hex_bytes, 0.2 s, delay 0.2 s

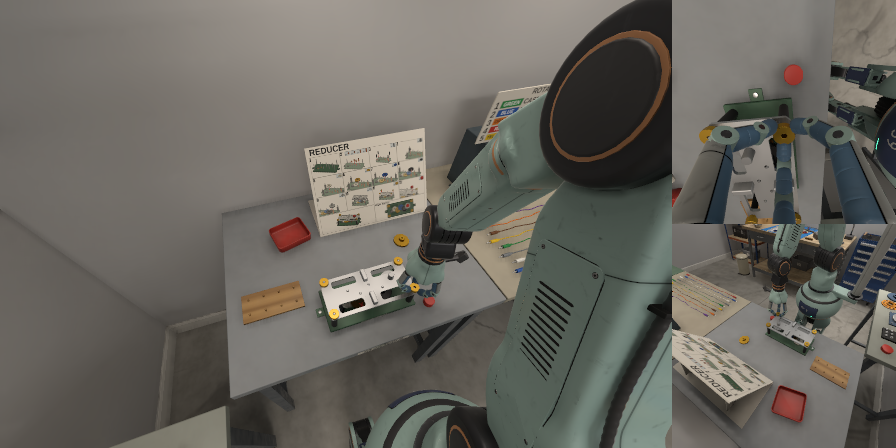R 209 623 320, 0 100 0, -31 0 -95, 19, tips 0 -17 146, 15 7 146, -15 9 146. Base. Camera 715, 0 76 65, 100 0 0

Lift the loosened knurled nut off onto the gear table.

7FF7FF7E680180082DF848007E780D81980D81A7F380D80D800800800
